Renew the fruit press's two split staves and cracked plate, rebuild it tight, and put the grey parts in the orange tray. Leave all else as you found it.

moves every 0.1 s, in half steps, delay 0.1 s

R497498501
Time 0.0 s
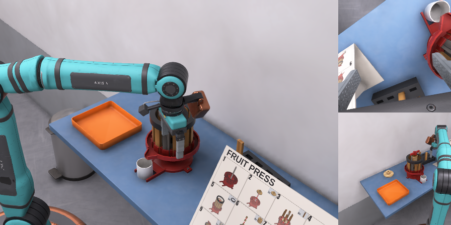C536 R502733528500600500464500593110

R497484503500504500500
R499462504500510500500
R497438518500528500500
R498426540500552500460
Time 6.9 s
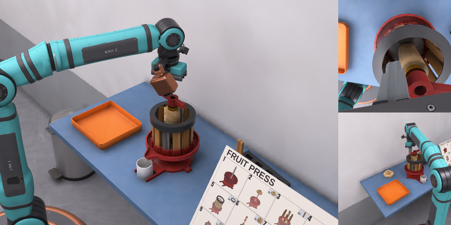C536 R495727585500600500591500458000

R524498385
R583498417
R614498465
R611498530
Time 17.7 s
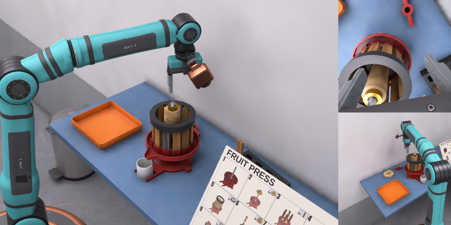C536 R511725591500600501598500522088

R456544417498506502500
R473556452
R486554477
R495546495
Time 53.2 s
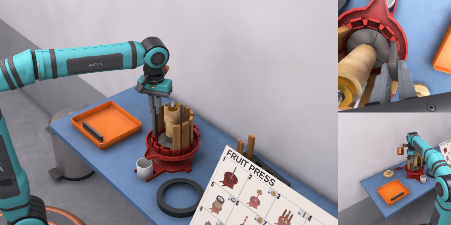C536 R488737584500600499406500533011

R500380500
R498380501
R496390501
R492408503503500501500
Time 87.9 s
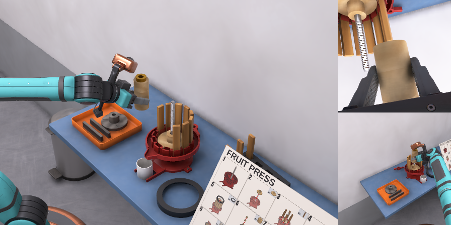C536 R484719579570551550443499582047

R619462491501526497500
R586488495499516498500
R549506496
R519510498
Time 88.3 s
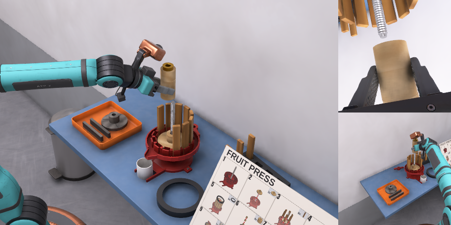C536 R503713578577551538456499590047

hold
hold
hold
hold
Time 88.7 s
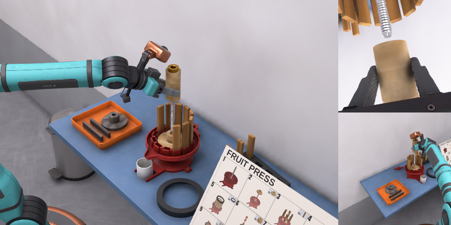C536 R505714578577551538457500590047

hold
R499510498
R499524498
R497536500
R497540500
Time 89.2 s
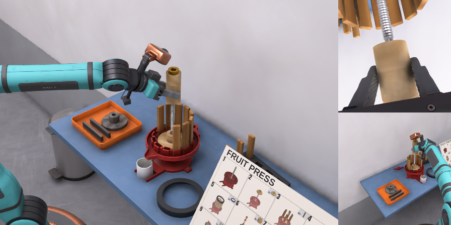C536 R505718578577551538457500590047

R497554500
R499574498
R497590500
R497598500
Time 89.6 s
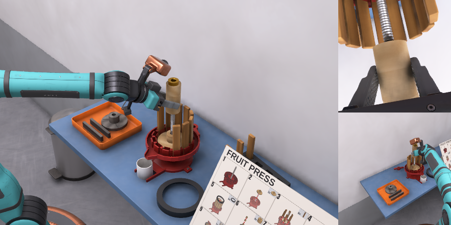C536 R505731578577551538457500590047

R497598500
R499592498
R499572498
R499550498
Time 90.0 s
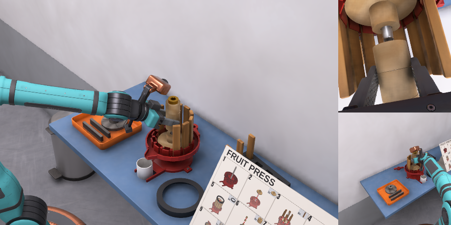C536 R505748578578551538457500590047

R497526500
hold
hold
R498500501500500500500
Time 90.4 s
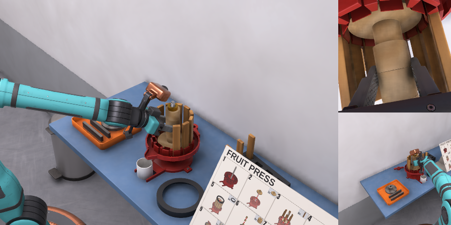C536 R505752578578550537457500590047

hold
hold
R498500501500500500516
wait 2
R499498498
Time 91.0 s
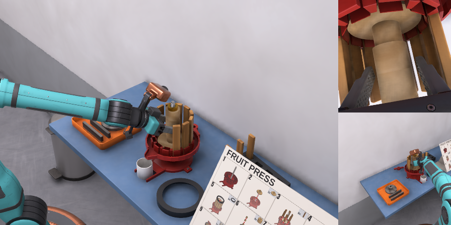C536 R505752578578550537457500590063

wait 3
R477484490
R455470479
R434454468
R423448461498504501500
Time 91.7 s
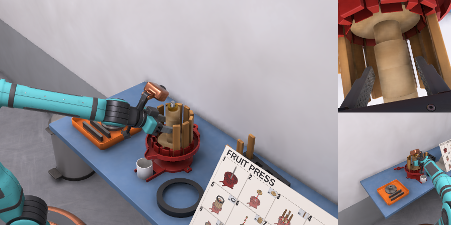C536 R500749576578550538457499590063

R424442453496510508500
R432436447496520514462
R466438447493524516500
R505446452493528520500
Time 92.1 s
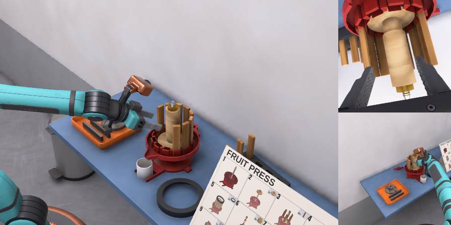C536 R487738567578555531464499593049

R554460460493534524500
R589472467493542532500
R608484476496550538500
R616494480497558541500
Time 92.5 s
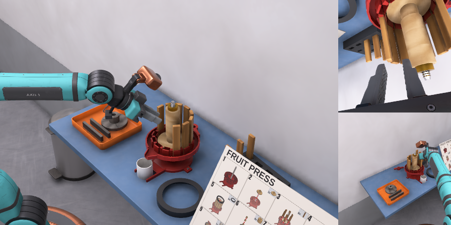C536 R497731560572569511486499599025

R616502485500562543500
R610508490505562544500
R606512494509562543500
R605516498514560542500
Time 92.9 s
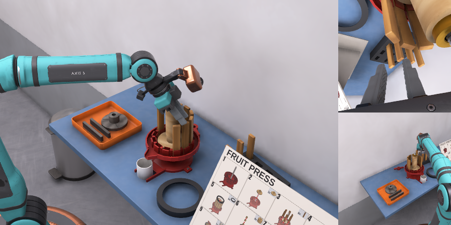C536 R518732558549586489525499597025

R606518502518560539500
R611524505521560539500
R616532509524560536500
R619544512526556532500
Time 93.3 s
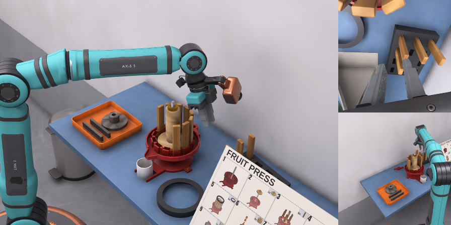C536 R539736558519597486560499580025

R614556514525548524500
R594564511520536517500
R560562507514522511500
R527550504508512506500
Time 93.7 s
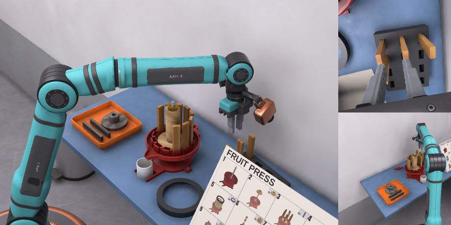C536 R559747560501600498581500559025

R506526505
hold
hold
hold
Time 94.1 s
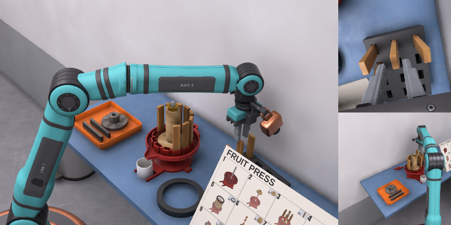C536 R561752561500600500583500556025

hold
hold
hold
R496496502
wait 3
R499520502
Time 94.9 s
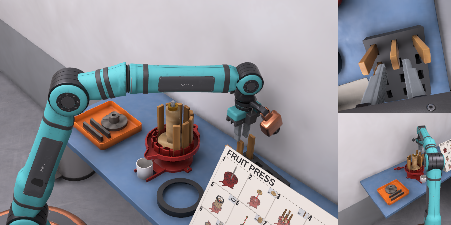C536 R561752561500600500583500556025

R499542502
R499550502
R497540501
R497522501
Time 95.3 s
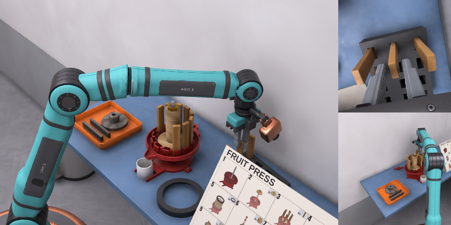C536 R561760561499600500583500556025

hold
hold
R497496501501500498475
hold
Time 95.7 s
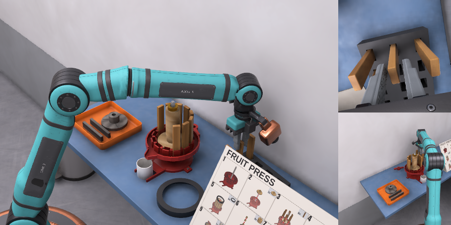C536 R561762561500600500583500556025

hold
hold
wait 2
R496472502
R496446502
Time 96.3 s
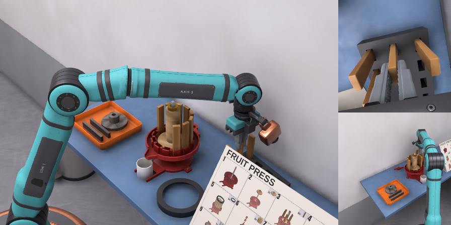C536 R561762561500600501583500556011

R496412502498502499500
R496390502500506500500
R491370503500512500500
R481360507500518500500
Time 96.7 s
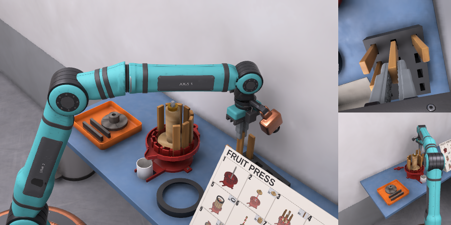C536 R561745561500600500584500554011

R465358511500526500500
R451360516499532502500
R433368519499536502500
R420376525500538500500
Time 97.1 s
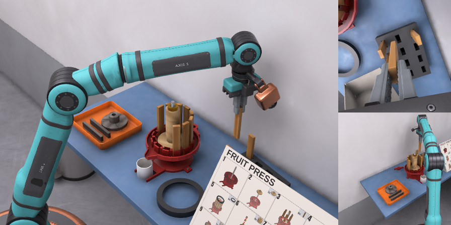C536 R555720563500600500592500539011

R401390528500542500500
R388404534500544500500
R377424538500544502500
R370440539500542502500
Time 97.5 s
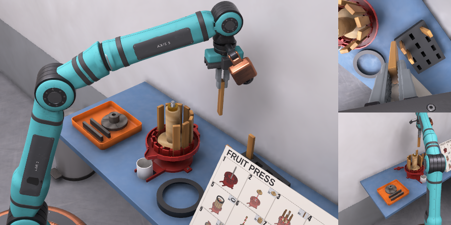C536 R537700568501600500599500513011

R364460539502542500500
R359478540502540500500
R358498542500538500500
R362518542500534502500
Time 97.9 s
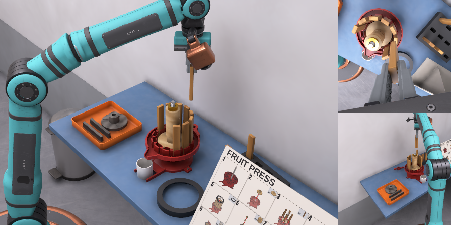C536 R512694576501600500599499486011

R377542538500528502500
R398558530500520502500
R433564519500514500500
R465558509
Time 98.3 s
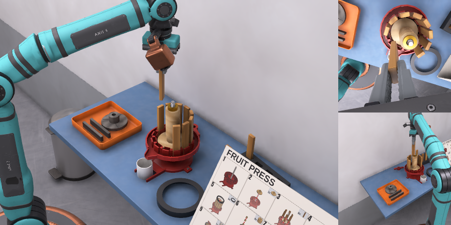C536 R490702582500600500595500469011

R486536503
hold
R497500499
R497498499
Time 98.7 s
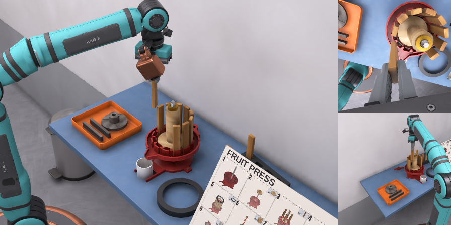C536 R488709583500600500594500467011

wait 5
R499498498
hold
R497498499500502500500
hold
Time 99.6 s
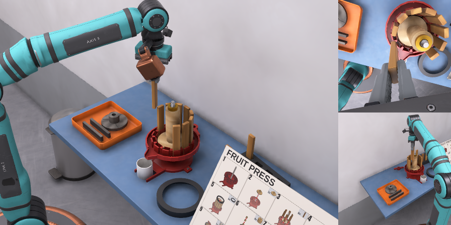C536 R488709583500600500594500467011

hold
R497520499
R497546499
R497574499
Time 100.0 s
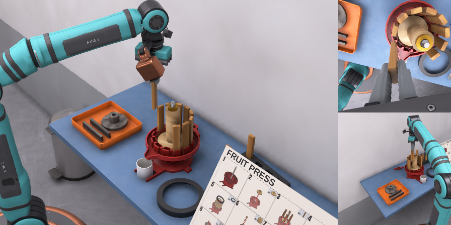C536 R488713583500600500594500466011

R497588499
R497594499
R497592499
R497576499
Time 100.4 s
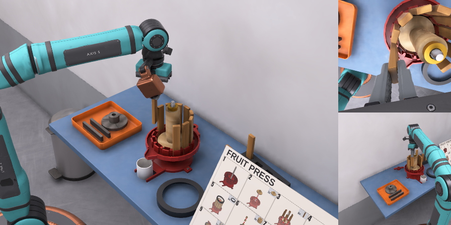C536 R488730583500600500594500466011

R497558499
R500542500
R498538501
R498536501
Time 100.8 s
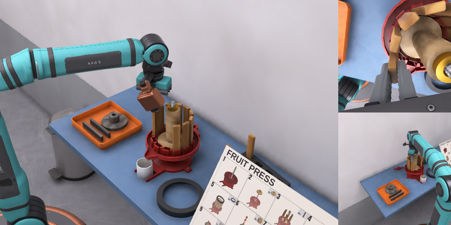C536 R488740583500600500594500466011

R497534499
R497522499
hold
hold
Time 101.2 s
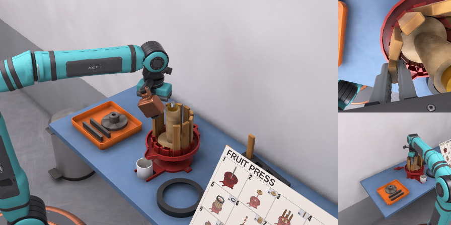C536 R488745583500600500594500466011

hold
R498498501500500500514
hold
hold
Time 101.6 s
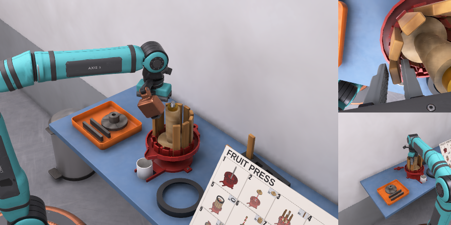C536 R488745583500600500594500466025

hold
hold
hold
hold
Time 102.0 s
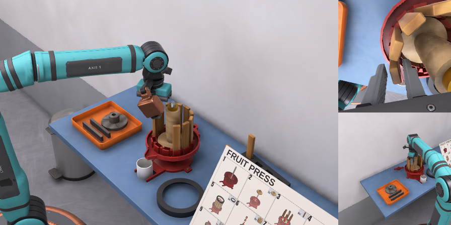C536 R488745583500600500594500466025

hold
hold
hold
hold
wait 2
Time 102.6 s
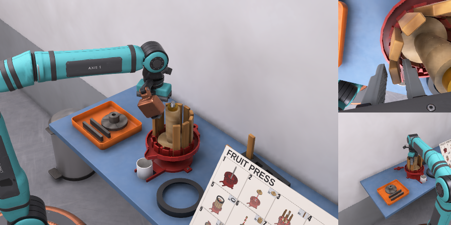C536 R488745583500600500594500466025

R499472498
R499442498
R506412498502494499500
R516400497502488499500
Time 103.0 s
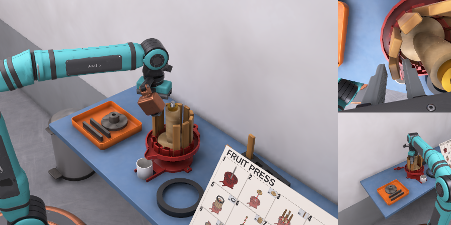C536 R488739583500600500594500467025

R544400491500478500500
R575410486500468500500
R613434480500456500500
R634456476500446500500
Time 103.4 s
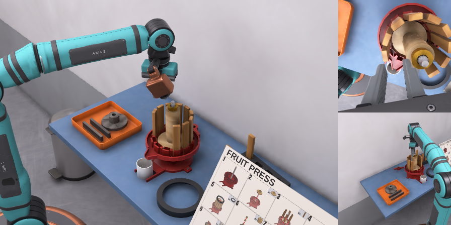C536 R497721581500600500598500482025

R646480472500438500500
R651498471500436500500
R649516471500436500500
R648530474498438500500
